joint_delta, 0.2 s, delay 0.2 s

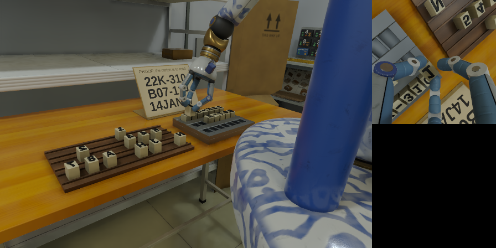R joints 0 46 29 99 5 44 -46, 454 260 98, -23 34 -91, 46 86 21, 24, tips 0 -21 146, 13 7 144, -20 13 146. Torso joints 519. Base. Camera -266 293 315, 93 -3 -37, -2 -100 5

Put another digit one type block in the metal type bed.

R544507494496491517460485t500504498i500500500m504493497
